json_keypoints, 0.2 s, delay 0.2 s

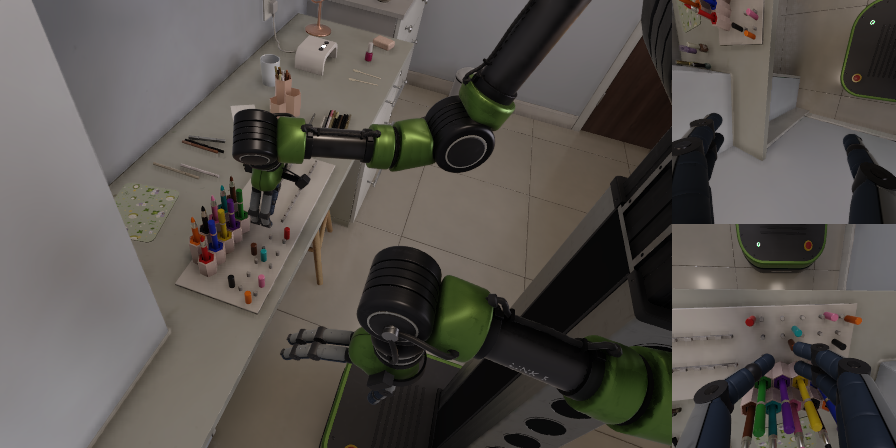R 491 -85 121, 0 12 -99, -7 99 12, 20, tips 0 -19 145, 12 18 147, -12 18 146. L 246 222 206, 47 0 -88, -88 0 -47, 126, tips 0 75 145, 12 -74 147, -12 -74 147. Base. Camera 231 463 785, 13 -65 -75, -95 -31 11
{"right": {"points": [491.6, -99.3, 239.7, 492.4, -104.3, 118.1, 489.8, -64.9, 123.0], "thumb": [0.0, -18.8, 145.5], "index": [11.5, 18.2, 146.8], "middle": [-11.5, 17.9, 146.4]}, "left": {"points": [189.6, 222.1, 312.3, 181.4, 221.7, 172.0, 310.4, 222.0, 240.6], "thumb": [0.0, 75.2, 145.4], "index": [11.5, -74.1, 146.5], "middle": [-11.5, -74.1, 146.5]}, "base": [0.0, 0.0, 0.000]}

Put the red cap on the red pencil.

{"right": {"points": [466.5, -142.7, 185.4, 466.9, -147.9, 63.8, 467.0, -108.1, 68.7], "thumb": [0.0, -18.9, 145.4], "index": [11.5, 18.3, 146.8], "middle": [-11.5, 18.4, 147.1]}, "base": [0.1, 0.0, 0.000]}
